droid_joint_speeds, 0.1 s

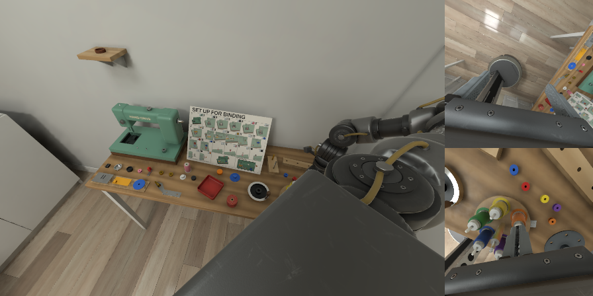R joints 77 105 -119 115 -50 -13 -81, 172 -597 102, 0 0 -100, -8 -100 0, 4. L joints 151 40 -123 131 -69 40 -133, 380 280 482, 0 0 -100, 78 -62 0, 110. Torso joints 810. Base. Camera 112 -50 746, 53 -43 -73, -63 -78 0

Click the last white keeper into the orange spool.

[-0.04, -0.09, -0.16, -0.09, 0.21, -0.01, -0.03, 1.00, 0.00, 0.00, 0.00, 0.00, 0.00, 0.00, 0.01, 0.00, 0.000, 0.000, 0.000, 0.00]
